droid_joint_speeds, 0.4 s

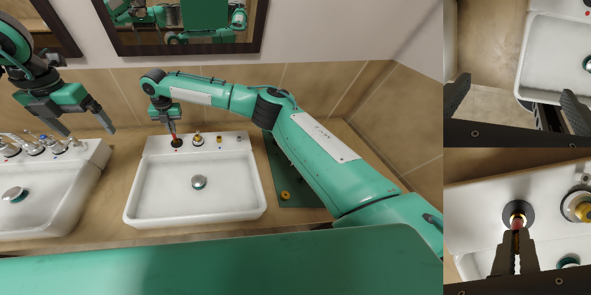R joints 86 -8 -85 63 84 -93 71, 608 173 186, 0 0 -100, 0 -100 0, 7. L joints 102 68 -77 122 -73 108 -123, 446 334 351, 0 0 -100, 0 -100 0, 110. Torso joints 643. Base. Camera 132 -3 629, 63 -5 -77, -8 -100 0

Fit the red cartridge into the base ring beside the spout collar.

[0.00, 0.02, 0.00, 0.02, 0.00, 0.00, 0.01, 1.00, 0.00, 0.00, 0.00, 0.00, 0.00, 0.00, 0.00, 0.00, 0.000, 0.000, 0.000, 0.000]
